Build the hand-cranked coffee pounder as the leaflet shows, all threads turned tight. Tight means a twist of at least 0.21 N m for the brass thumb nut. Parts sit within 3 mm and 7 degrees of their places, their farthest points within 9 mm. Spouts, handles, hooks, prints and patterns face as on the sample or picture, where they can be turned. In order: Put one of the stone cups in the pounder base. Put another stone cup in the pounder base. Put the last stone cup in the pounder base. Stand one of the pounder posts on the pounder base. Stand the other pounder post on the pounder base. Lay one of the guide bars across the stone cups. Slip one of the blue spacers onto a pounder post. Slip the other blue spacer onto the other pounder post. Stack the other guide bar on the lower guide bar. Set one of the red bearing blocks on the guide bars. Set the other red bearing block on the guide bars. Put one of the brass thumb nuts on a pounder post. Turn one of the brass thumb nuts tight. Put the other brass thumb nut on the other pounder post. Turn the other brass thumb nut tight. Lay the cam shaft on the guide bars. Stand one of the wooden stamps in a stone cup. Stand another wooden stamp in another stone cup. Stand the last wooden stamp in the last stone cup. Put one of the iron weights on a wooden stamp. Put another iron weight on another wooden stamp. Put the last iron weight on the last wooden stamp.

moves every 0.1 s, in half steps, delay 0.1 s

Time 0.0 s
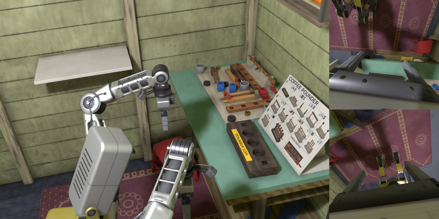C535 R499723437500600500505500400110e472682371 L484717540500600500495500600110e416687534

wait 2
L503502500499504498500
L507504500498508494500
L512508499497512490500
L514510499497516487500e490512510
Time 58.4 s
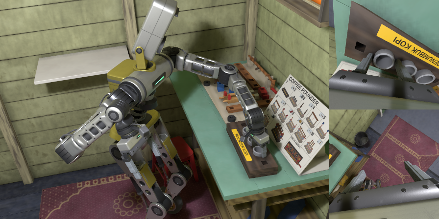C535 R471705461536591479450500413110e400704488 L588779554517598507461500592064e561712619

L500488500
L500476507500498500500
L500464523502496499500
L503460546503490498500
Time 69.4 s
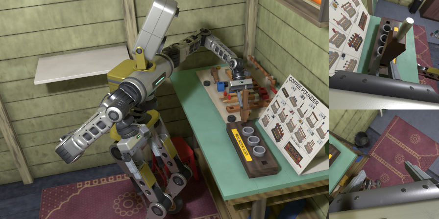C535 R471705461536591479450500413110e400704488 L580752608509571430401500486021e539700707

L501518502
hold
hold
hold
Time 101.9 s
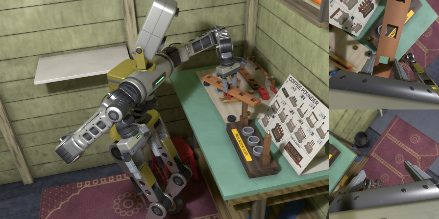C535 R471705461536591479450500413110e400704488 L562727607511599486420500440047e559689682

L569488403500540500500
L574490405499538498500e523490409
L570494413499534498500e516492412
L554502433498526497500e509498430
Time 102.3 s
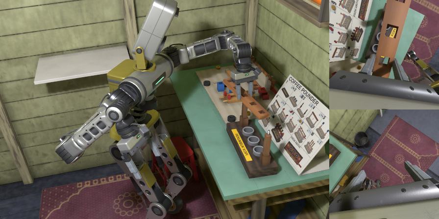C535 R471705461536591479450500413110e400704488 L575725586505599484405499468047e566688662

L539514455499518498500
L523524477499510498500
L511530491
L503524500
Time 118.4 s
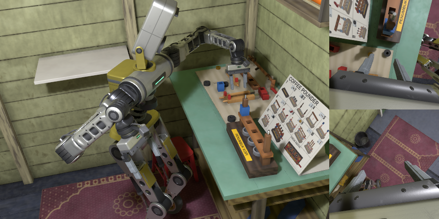C535 R471705461537591479451500413110e400704488 L577741633504597474401501488056e537698708

L481538623536502505500
L480536621536502505500e452504527
L482536620534502504500e453506524
Re503502500 L482536620534502504500e452504519
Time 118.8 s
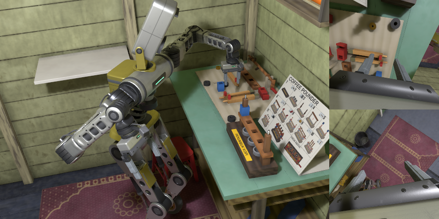C535 R471705461536591479451500413110e400704488 L572751664501600504401501490056e526698715

L483534622535500503500e453500518
L482534620535502503500
L482534620535502503500
L484532613532502503500
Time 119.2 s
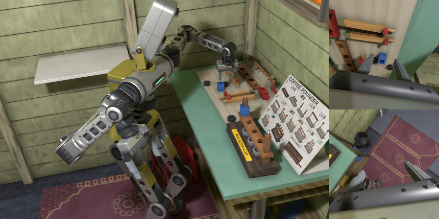C535 R471705461536591479450500413110e400704488 L568759691498596529400501491056e515698719

L485532602530502502500
L488534580522500503500
L493536553517500502500e498500501
L497536525e503506500
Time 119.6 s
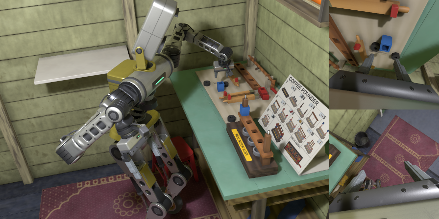C535 R471705461537591479450500413110e400704488 L566766711496588547400500492056e510695721

L499534508
L498524501
L502516499
L502508499
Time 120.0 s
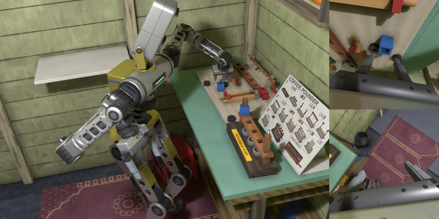C535 R471705461536591479450500413110e400704488 L565772713496587550400500492056e511696720

hold
hold
L500506500
L500516500
L500526500501500502500
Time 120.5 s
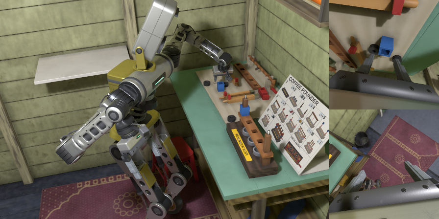C535 R471705461536591479450500413110e400704488 L565773713496587549400500492056e512696720

L502532499
L502534499
L500530500
L500520500
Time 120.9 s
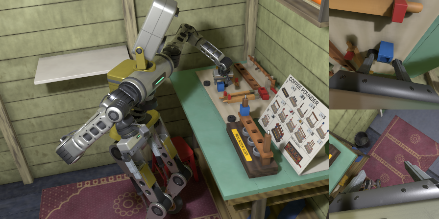C535 R471705461536591479450500413110e400704488 L566780713496586550400500492056e516697719

L500510500
hold
hold
L500500500500500500460
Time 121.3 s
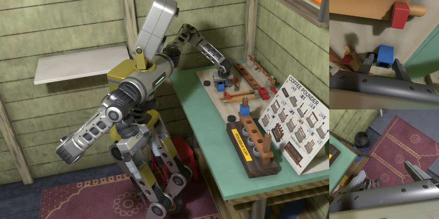C535 R471705461536591479450500413110e400704488 L566783713496587550400500492056e517697719

L500500500500500500460
L500500500500500500460
L500500500500500500490
L500500500500500500490
L500500500500500500490
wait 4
L500488500
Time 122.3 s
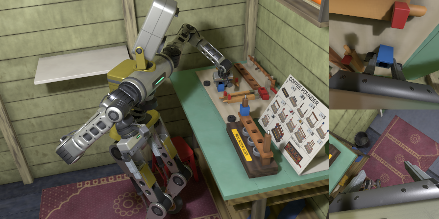C535 R471705461536591479450500413110e400704488 L566783713496587550400500492037e517697719

L502474499
L511462489
L525454473
L545454453
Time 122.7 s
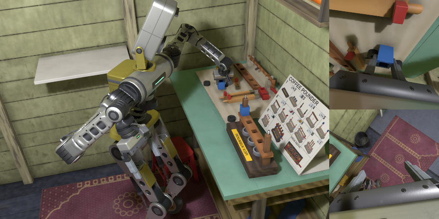C535 R471705461537591479450500413110e400704488 L567778712496587550400500492037e516696719

L560458436
L567466430
L564474433
L548482448
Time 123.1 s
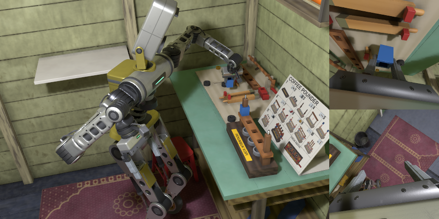C535 R471705461536591479450500413110e400704488 L577770701496587550400500492037e527699714

L532488466
L516496485
hold
hold
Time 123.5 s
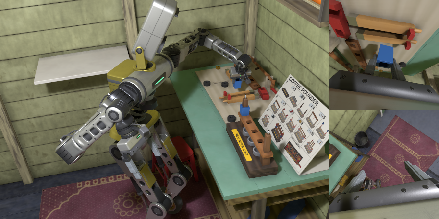C535 R471705461536591479450500413110e400704488 L586766691496586550400500492037e536700709

hold
hold
B500500499
B500500489
B500500472
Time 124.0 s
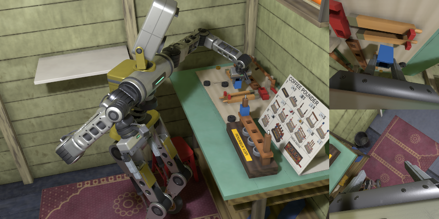C535 R471705461536591479450500413110e400704488 L587766691496587550400500492037e536700709

R497500500 L500498497 B500500457
B500500452
B500500458
R500500500 L500500500 B500500474
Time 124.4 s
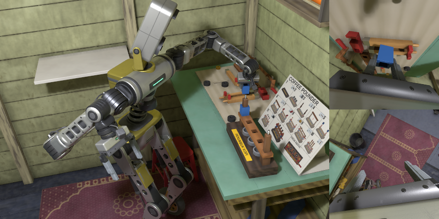C535 R454705460534591475441500419110e387704495 L595766675501586550400500503037e547700699

hold
R503500500 L500500503
hold
hold
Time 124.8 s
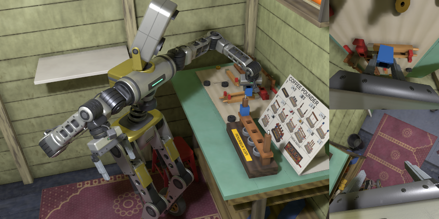C535 R448705461533591473437500422110e382704498 L598766669504587550400500508037e551700695

hold
L507490490500504500500
L519478475500508500500
L531460456499514498500
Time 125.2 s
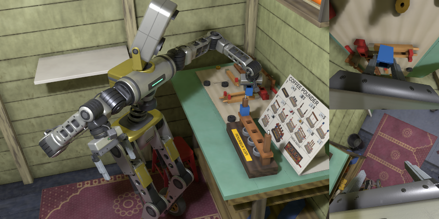C535 R448705461533591473437500422110e382704498 L599764668505587550401500510037e552700695

L541446438499520498500
L545436425499524498500
L546430416499526498500
L544430410499528498500
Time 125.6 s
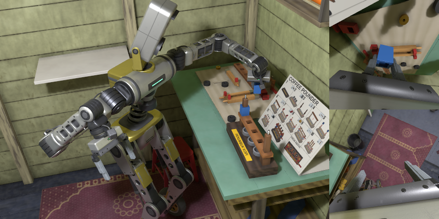C535 R448705461533591473437500422110e382704498 L608752653513587547403501526037e558700687

L539432407499528498500
L534442400499528498500
L531456396499530498500e534482426
L523476389500532497500e528480425
